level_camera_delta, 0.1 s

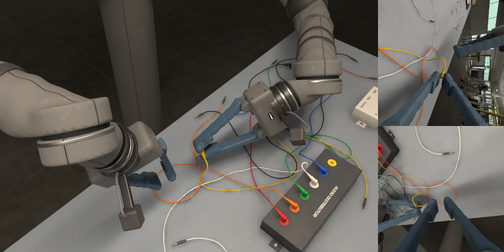R -50 513 337, 30 89 34, -85 42 -33, 14. L 26 533 413, -84 44 -31, -49 -86 12, 6. Camera 594, 0 75 66, 100 0 0

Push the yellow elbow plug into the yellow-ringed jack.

R497499500500500500500 L504497500496502496494
